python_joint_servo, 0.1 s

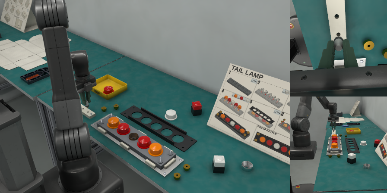R joints -57 30 103 0 47 -32, 334 305 81, 0 0 -100, 100 -1 0, 14. Torso joints 410. Base. Camera -335 -735 902, 60 58 -55, 69 -73 -2
arm.servo_j([-0.996, 0.530, 1.792, 0.002, 0.815, -0.563])
arm.gripper.move(0.014)
torso.move(0.410)
base.move(0.000, 0.000, 0.000)

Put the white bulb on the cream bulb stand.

arm.servo_j([-0.996, 0.537, 1.795, 0.002, 0.805, -0.563])
arm.gripper.move(0.000)
